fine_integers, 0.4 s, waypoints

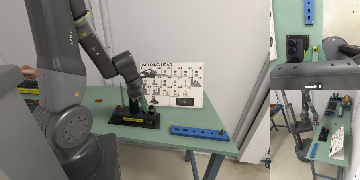R 195 -283 170, -11 -33 -94, -94 34 0, 14. Base. Camera -247 -154 504, 87 -16 -46, -22 -97 -6
19544,-28279,17042,16307,-23256,2953,1447,0,0,0

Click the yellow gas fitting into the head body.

28621,-16648,18465,16529,-23209,2945,49,4,8,1
